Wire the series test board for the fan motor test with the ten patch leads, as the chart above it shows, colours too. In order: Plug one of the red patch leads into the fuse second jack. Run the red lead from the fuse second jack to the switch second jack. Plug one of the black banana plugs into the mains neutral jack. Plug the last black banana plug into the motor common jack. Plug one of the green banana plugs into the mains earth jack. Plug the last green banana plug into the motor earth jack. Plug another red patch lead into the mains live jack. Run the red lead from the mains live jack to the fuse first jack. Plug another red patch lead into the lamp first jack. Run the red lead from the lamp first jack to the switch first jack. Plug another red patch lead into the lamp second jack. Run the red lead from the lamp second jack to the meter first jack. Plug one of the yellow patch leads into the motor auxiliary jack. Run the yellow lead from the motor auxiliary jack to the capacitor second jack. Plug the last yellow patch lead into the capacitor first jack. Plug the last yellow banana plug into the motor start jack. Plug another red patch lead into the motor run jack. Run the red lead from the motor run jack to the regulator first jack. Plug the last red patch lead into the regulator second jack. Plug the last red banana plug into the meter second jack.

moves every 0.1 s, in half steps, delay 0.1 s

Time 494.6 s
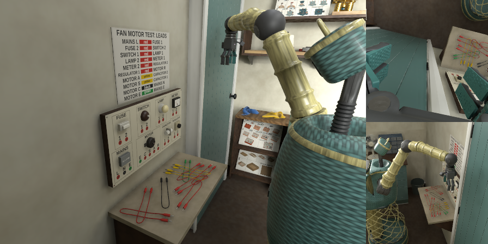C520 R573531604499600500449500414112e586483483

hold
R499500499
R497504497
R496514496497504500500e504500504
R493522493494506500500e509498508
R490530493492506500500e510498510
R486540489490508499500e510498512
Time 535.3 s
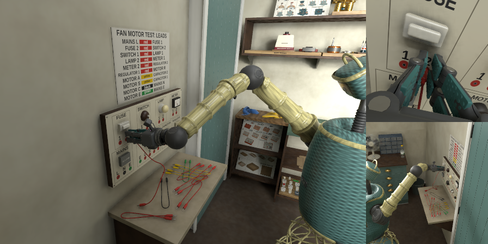C520 R447597466414520547547499588010e582538509

R501500496
hold
hold
hold
hold
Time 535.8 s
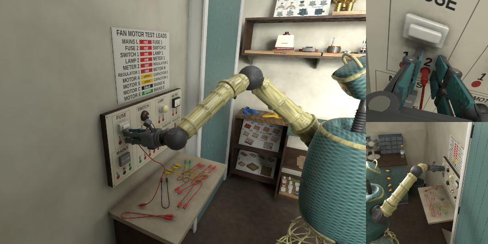C520 R446597466414518547548500588023e581538509

hold
R500500503
hold
R500500503
R500498503
hold
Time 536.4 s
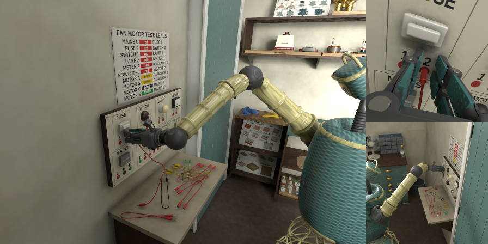C520 R446597467414518547548500588023e581538509

hold
hold
R522500488
R545500476e515480495
R567496464e522472494
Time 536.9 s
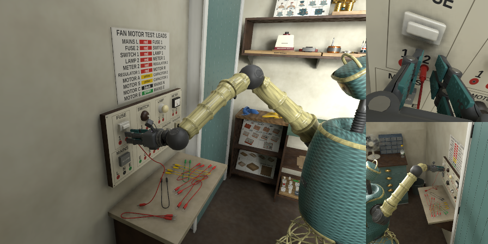C520 R449597465414518547548500588023e582537509

R579494459e529466489
R592496452e535462483
R603496446e539460476
R607498444e539462473
R606504443500502497504e535468472
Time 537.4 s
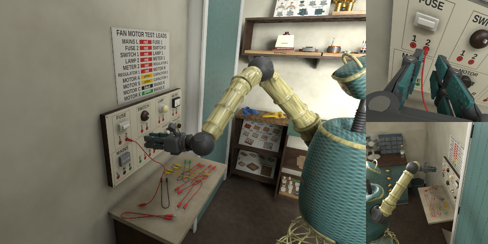C520 R470596454413518546547500588023e591528506

R603518446497502494500e528476474
R593538451496500493512e516488477
R567572464492500485500e491510489
R539598479489500479504e469528501
R515594492489500479500e464534510
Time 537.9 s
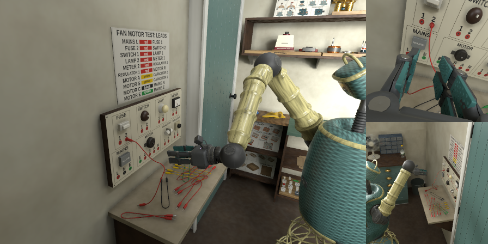C520 R497607440415527545547500588039e596523500

R506570497492500485500e471528511
R503536497495500490500
hold
R500500500
hold
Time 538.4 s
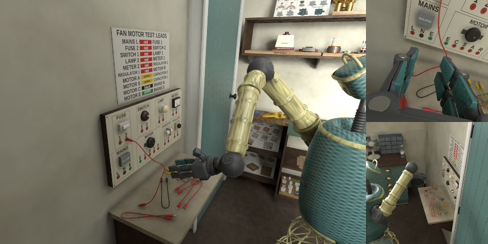C520 R498620439418538543547500588040e590529502

hold
hold
R501500499
R500500497
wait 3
R498520517498486496500
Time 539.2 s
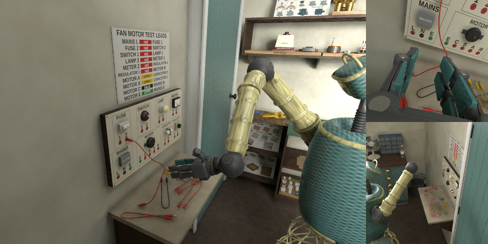C520 R498620439418538543547500588040e590529502

R495542537497472492503e494504579
R490564557494460486500e488514615
R488580560494454483504e486526632
R487592548497458486500e478542611
R484600537497470489500e468554577
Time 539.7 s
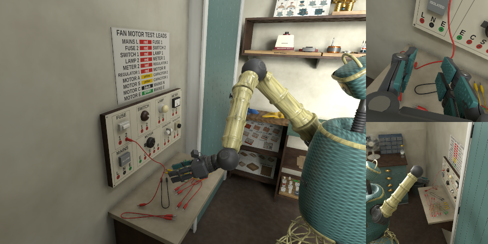C520 R496633449413546519522500598044e587532523

R475604523498484493500e456564538
R465600511500492497500e449570507
R442584500e450568489
R419562495e456564483
R405540493e463556478
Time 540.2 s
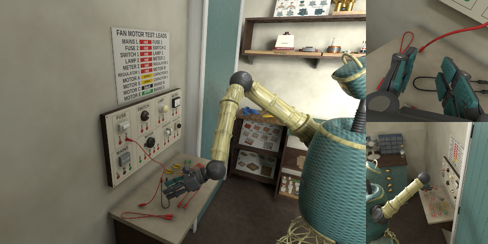C520 R487659454414551506507500600044e576549531

R401526489e468550473
R416514487500500500500e475538474
R442508489e484528479
R471502492
R491500497
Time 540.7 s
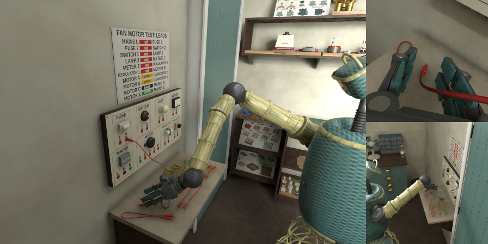C520 R464666452414551506507500600044e568561524

hold
R500498500
hold
hold
R500498503
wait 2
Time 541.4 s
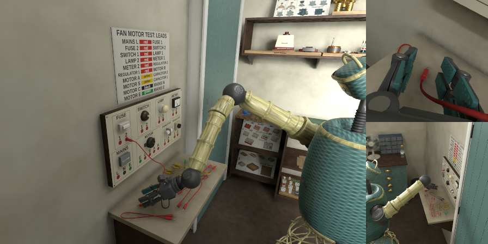C520 R463666452414551506507500600044e568562524

hold
R493508502500500497493
R486518503500500494485
R483522503500500494500
R486520500500500494500
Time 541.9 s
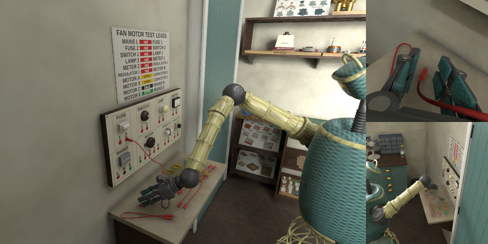C520 R461668452415553506507500600028e567563523

R492514500
R497510500
R500504500
hold
R501500499500500500471
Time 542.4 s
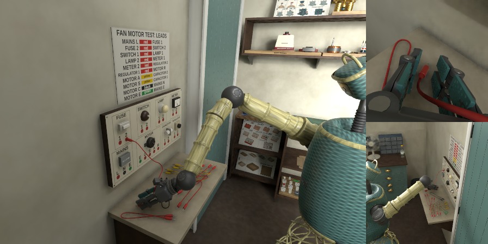C520 R459672453417555506507500600029e566565522

R500500500e497506506
hold
hold
hold
hold
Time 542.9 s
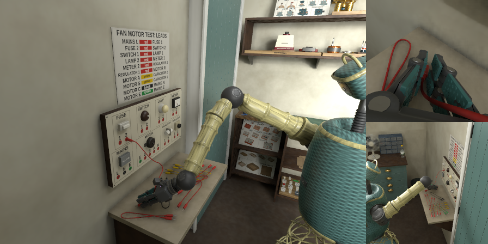C520 R459672453417555506507500600011e566566523

hold
hold
R501500499
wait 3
R521478492
R542452487500502503500
R556422493500506508500e530440506
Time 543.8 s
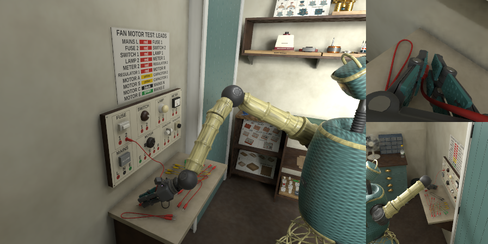C520 R462669452416554506507500600010e567564523

R560406504502508516500e537432510
R556396517502512521500e543428507
R550390523504514525500e545432501
R548388528504516528500e548432499
R545390531505516530500e548436496
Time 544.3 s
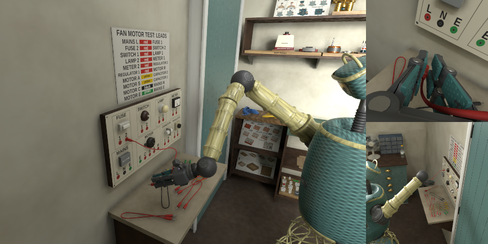C520 R476645454410541513515500599010e577546525

R541390538507516528500e549438497
R538392547506518525500e551440501
R530396561506518522500e551444513
R519404573506518517500e552450524
R505418588505518510500e549460538
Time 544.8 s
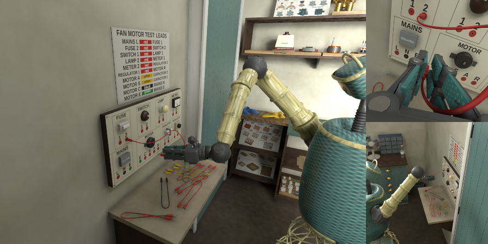C520 R487613467406516529530500595010e591529527

R490432598502516504500e543472551
R462448596500512503500e526490552
R438464587500508500500e508504544
R434484561500504500500e494514527
R446494537e486516515
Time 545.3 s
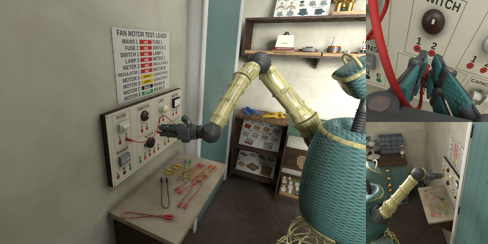C520 R478599491409513540540500592010e600524539

R472498515e490512507
R492500503
hold
hold
hold
R492500506
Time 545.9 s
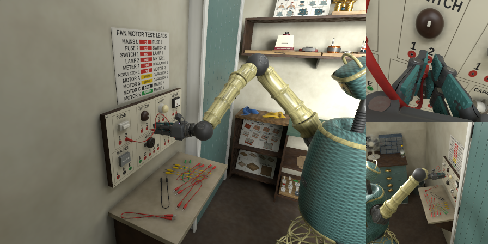C520 R473599495409513540540500592010e598526541

R482502510501500501500
R482502510
R485500508
R489498506
R490498505
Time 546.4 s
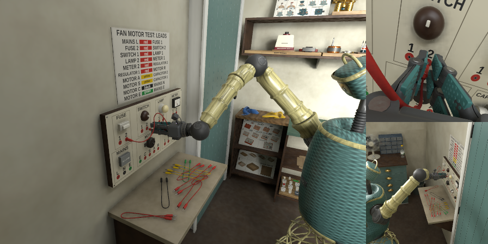C520 R469599497409512540540500591010e597527541

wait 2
R496500502
hold
R494500503
R489500506
R480500509e493510507
R478500509e492512509
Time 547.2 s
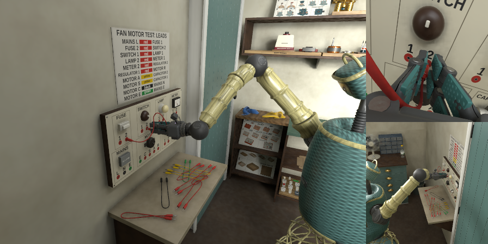C520 R468599498409512540540500592010e596527541

R476500511
R474500514
R472504512
R480504509
R480502509
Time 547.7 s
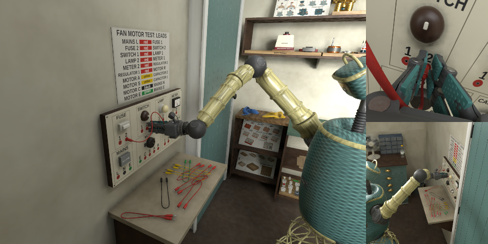C520 R466599499409513540541500591011e595529542

hold
R482502508
R487502505
R493502502500500503513
R494502500
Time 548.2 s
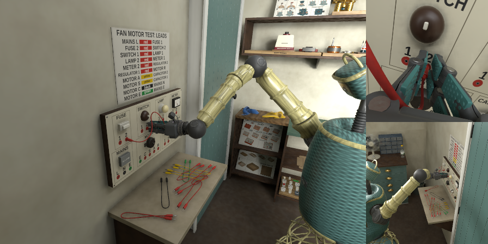C520 R466599499409513540541500591010e596528542

hold
hold
hold
hold
hold
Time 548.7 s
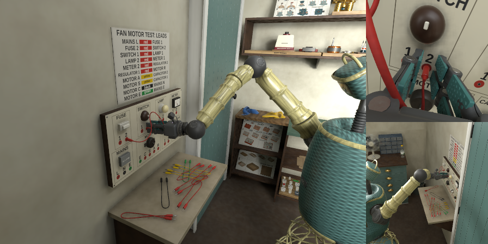C520 R465599499409512540541500591024e595529542

hold
hold
R517500491
R536500482e511488500
R550498473e516484498
R553500473498500496500e516486504
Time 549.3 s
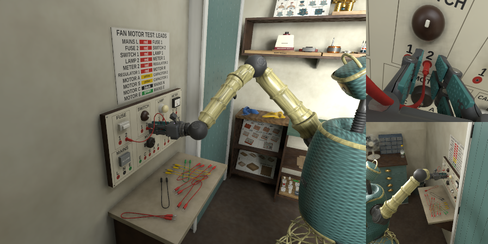C520 R469599497409512540540500591024e597527542

R547514476488504472500e515494525
R542526479477510446500e515500536
R536542482468510432500e505510538
R531560482464508425500e487530546
R532578481462504426500e470550549
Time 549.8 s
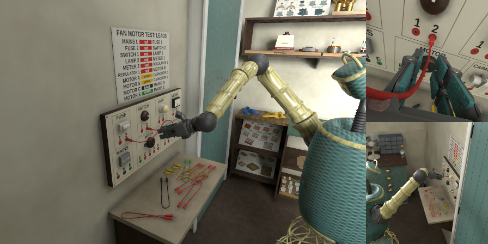C520 R481605491421547540545500589024e600526548

R538592478465502435500e462562546
R556588470474500451500e468552533
R575568458485500472500e488524516
R579546459493500487500e500502506
R564530467496500493500e503494500
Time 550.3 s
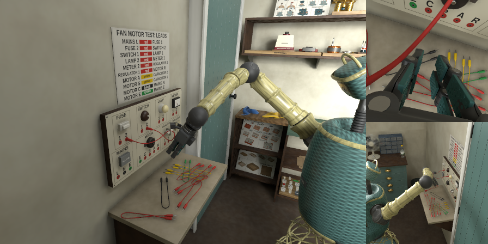C520 R495626483456587523547500588024e593538557

R539520479e503496497
R515508492500500497500e500500497
R504500498
hold
hold
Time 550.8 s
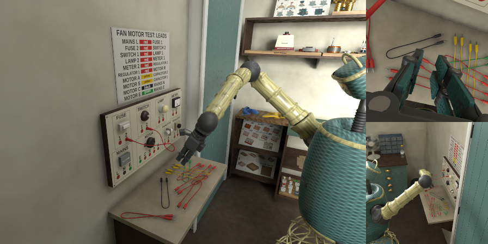C520 R504630478458588522547500588024e594536556

hold
hold
hold
hold
hold
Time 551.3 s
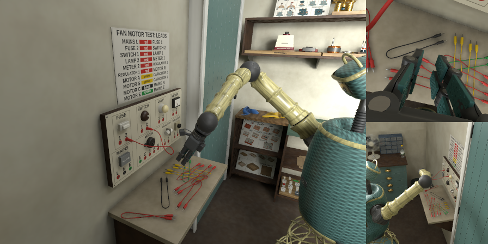C520 R504630478459588522547500588024e594537556

hold
hold
hold
R495530509510512518500
R489560517521526536497e479486426
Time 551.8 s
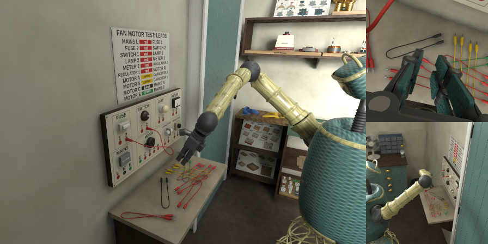C520 R504630478459588522547500588024e594537556

R485580519531536543500e454506397
R480586525537540546500e438524367
R467588529539546543500e427546347
R449580528539552537500e419578341
R433572530538556530500e418606354
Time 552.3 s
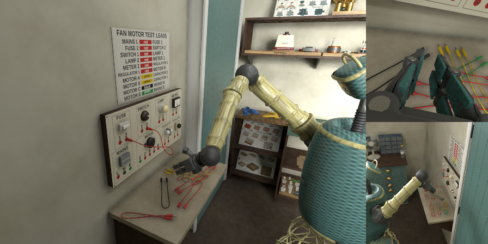C520 R499650485446559560574499568021e581540528

R423560529530556520500e426620386
R422548528524556512500e435630414
R434540526516548507500e449620441
R450536527509540503500e464602466
R471522522506526503500
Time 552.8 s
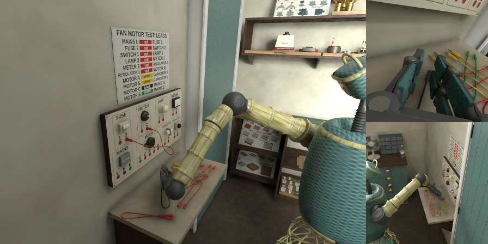C520 R480666494479532592597499523021e563571501

hold
R500500500
R500498503
hold
R499506507
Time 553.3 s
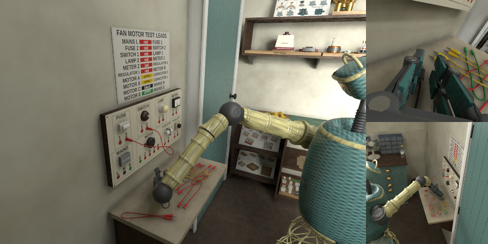C520 R476669496489530595599500512021e560580498

R498514511
R495520517
R495520517
R498516511
R499510504
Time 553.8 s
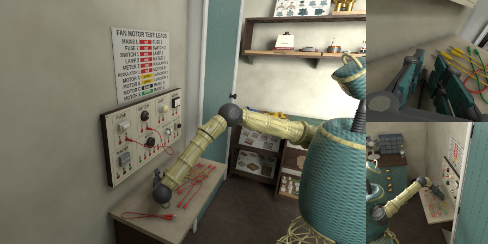C520 R475672500489530595599500512021e560582500

R500506500
hold
R500500500500500500479
hold
hold
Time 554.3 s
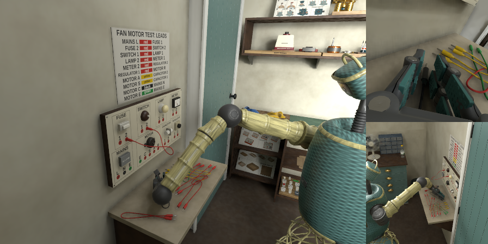C520 R475674501489530595599500512014e559583500

hold
hold
hold
R517480491493478499500e514446526
R532460481489454498500e534392546
R544436465489436498500e554362548
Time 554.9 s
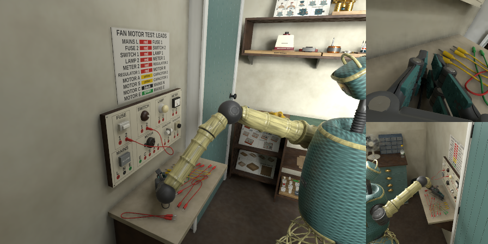C520 R477672499478532592597500523010e560579502

R545430449491428495500e565362545
R539428430497430497500e566378529
R530428418501438501500e558406508
R513430408506446505500e548430487
R494436404509456511500e535454472
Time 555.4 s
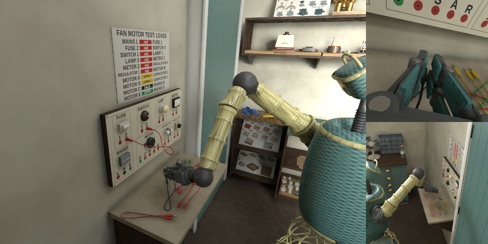C520 R487653482429535561566500575010e576545510

R470444403507466513500e517478458
R451452407507476513500e504498449
R432460414507488513500e490520441
R417468422507494513500e481538438
R404476448506498511500e476546453
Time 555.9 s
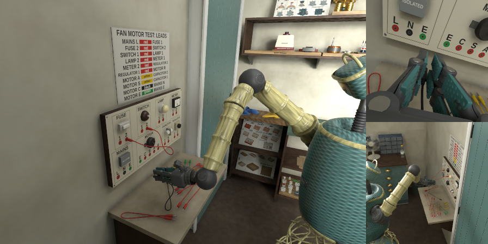C520 R475639457414523545547500588010e580541498

R396482479503498508500e471548473
R408490504e474540492
R431496520e479530508
R462498520500500503500e488518510
hold
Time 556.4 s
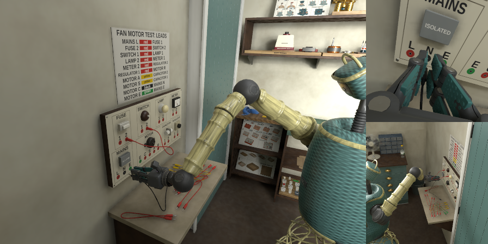C520 R453636454412518545546500589010e574552492

hold
R500498503
R499500504
hold
hold
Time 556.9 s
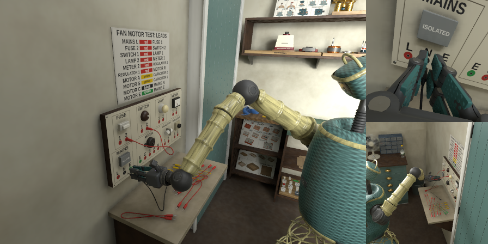C520 R452636456412517545546500589010e573552493

R499500501
hold
hold
hold
R490500502498504496500
R479502505497506494500
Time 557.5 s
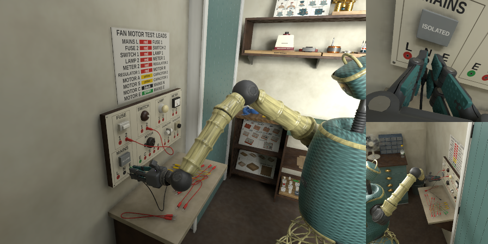C520 R451636456412517545546500589010e573553493

R479502508497504494500
R485500508500502497500
R489496506
R490500505
hold
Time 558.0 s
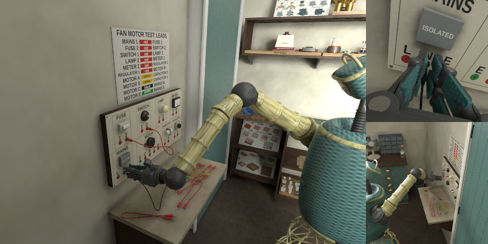C520 R447636458415521548549500587010e572555493

hold
R487498507
R481498512e492512509
R478498515
R476500513
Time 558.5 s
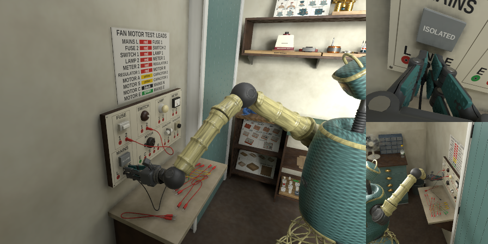C520 R446636458415521548549499587010e571556493

R475502515
R472504518
R472504518
R474502516
hold
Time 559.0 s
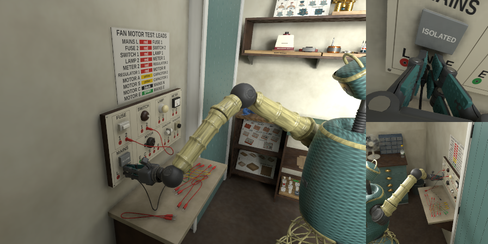C520 R444636459415522548549499587011e571557494

R481502512
R486502509
R492502506500500506513
hold
R492502506
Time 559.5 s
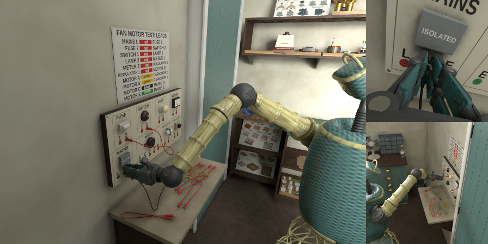C520 R444636459415522548549500587011e571556494

R500502497
R501498496
hold
hold
hold
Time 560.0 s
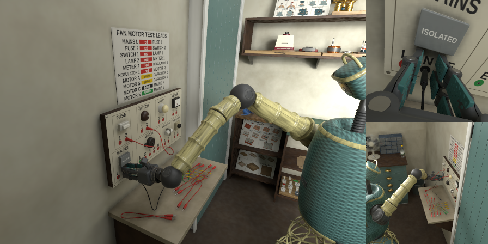C520 R443636460415520548549500587023e570557493

hold
R501498499
R503498500
hold
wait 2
R518500492500498500500e503492506
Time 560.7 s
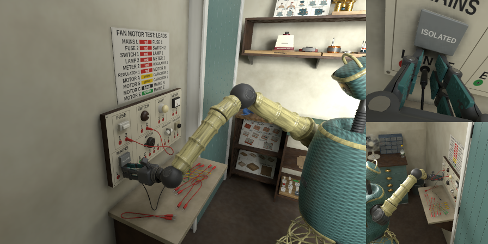C520 R443636459415520548549500587023e571557493

R534500485500496500500e509482505
R525498488500496500500
R510500495
hold
hold
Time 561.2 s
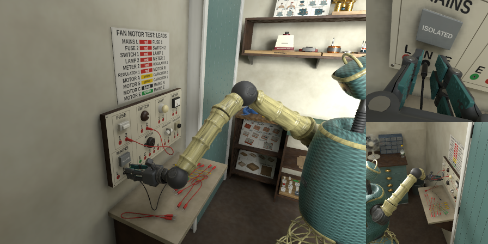C520 R448636457413520546547500588023e572554494

R500498500500500500476
hold
hold
R500500500
hold
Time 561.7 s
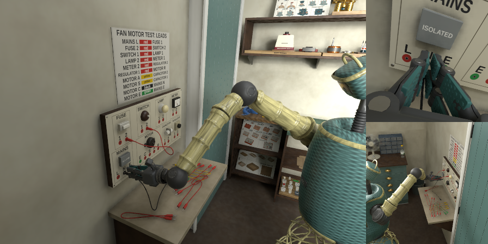C520 R448636457413520546547500588006e572554494

R494500503
R487500507
R482500510
R478500512501500501500
R475500515
R475502515
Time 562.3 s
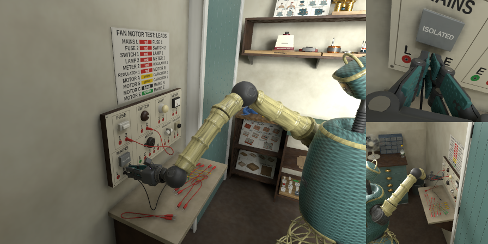C520 R446636458414521546547500588006e572555494

R478502515
R476502513
hold
R479502513
R485502510
R490502507502500504518e496506504
hold
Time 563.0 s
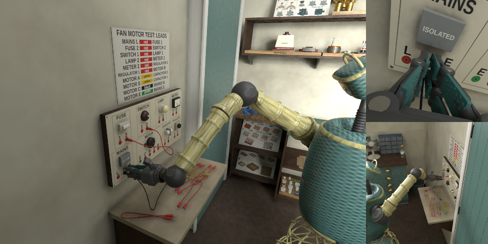C520 R446636458414522546547500588006e572555494

R490502507
R499500499
hold
hold
hold
